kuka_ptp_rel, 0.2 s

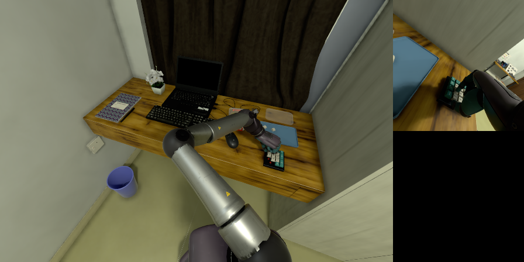R joints -38 78 -77 92 26 59 82, 496 -205 42, -9 -22 -97, -36 -90 24, 12, tips 15 28 124, 15 67 125, 6 43 73, -10 40 66, -22 40 59. Torso joints 559. Base. Camera 22 155 694, 68 1 -74, 1 -100 0

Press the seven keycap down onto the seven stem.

PTP_REL {A1 0.48, A2 -2.19, A3 0.02, A4 0.51, A5 0.36, A6 -0.18, A7 -1.40}
GRIP(11.6)
